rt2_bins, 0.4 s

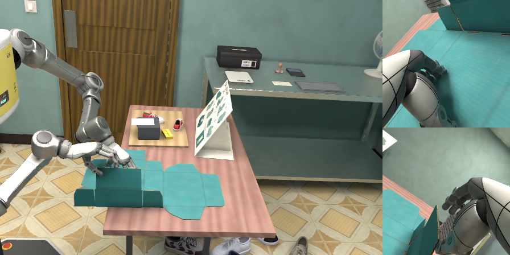R 493 -128 180, 61 -1 -79, 79 -1 61, 58, tips 13 15 133, 25 89 135, 7 89 135, -11 89 131. L 513 42 17, 2 -1 -100, -90 43 -3, 104, tips 9 7 133, 25 -113 135, 6 -113 135, -11 -113 131. Base. Camera 666 -1244 922, 9 89 -45, 99 -6 8

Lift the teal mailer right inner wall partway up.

0 98 108 123 127 149 128 112 128 127 129 128 128 128 128 128 128 128 128 128 128 128 128 128 128 128 37 128 128 128 128 128 128 128 128 128 128 128 128 128 128 128
